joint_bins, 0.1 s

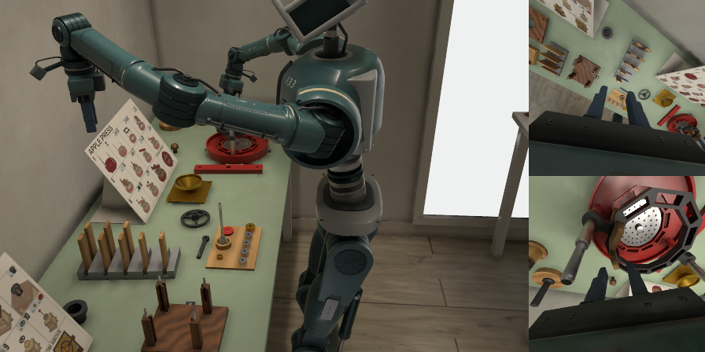R joints 87 72 -122 43 -45 62 101, 437 -652 165, 25 18 -95, -59 80 0, 34. L joints 115 28 -95 59 -75 107 52, 560 221 495, 1 0 -100, 34 -94 0, 34. Torso joints 493. Base. Camera 28 1239 973, 12 -85 -51, -99 -12 -4

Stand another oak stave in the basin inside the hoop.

140 132 127 149 113 127 143 79 128 128 128 128 128 128 128 79 128 128 128 128
